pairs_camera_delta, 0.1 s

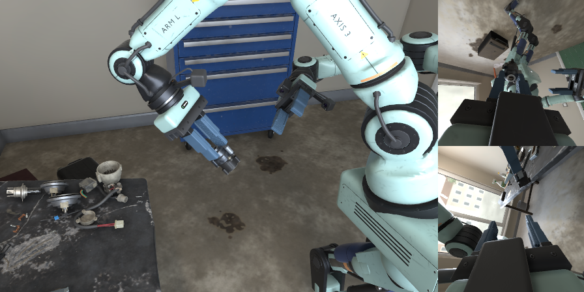R 155 -61 757, -36 64 -68, -46 51 72, 63. L -8 3 661, 65 67 35, 44 -71 55, 28. Camera 532, 0 -82 -57

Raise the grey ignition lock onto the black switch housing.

R: position x=+0 y=+0 z=+0 | L: position x=-47 y=+29 z=-19 rotation rx=-0.6 ry=-10.0 rz=+4.6 grip=-14
